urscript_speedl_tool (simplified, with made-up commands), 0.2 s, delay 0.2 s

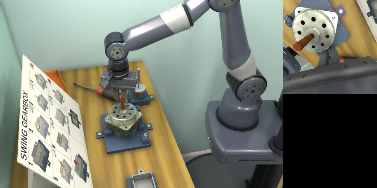R -79 707 819, 1 100 0, -99 1 14, 11. Base. Camera 791, -1 63 77, 100 1 0

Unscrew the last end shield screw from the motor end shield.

speedl(in_tool([0.003, 0.010, 0.000, 0.00, -0.02, -1.72]), a=5)
rq_move(240)
set_base([0.000, 0.000, 0.00])
